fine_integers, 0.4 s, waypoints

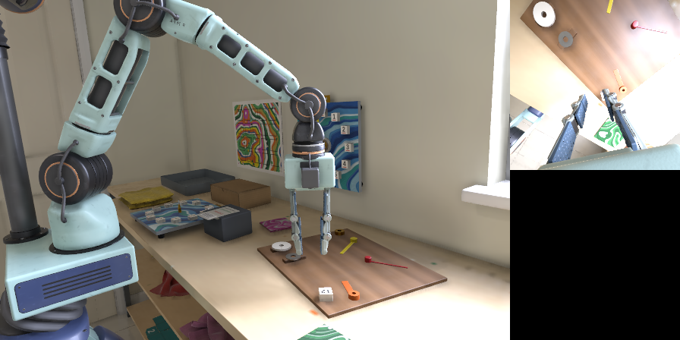R 404 -298 115, 0 1 -100, 77 -64 -1, 37. Base. Camera -68 -820 404, 54 82 -18, 83 -56 -7
40363,-29753,11456,-28385,-13214,-29,3667,0,0,0

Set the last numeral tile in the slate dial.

39995,-33640,7395,-28276,-13607,49,3668,7,10,0
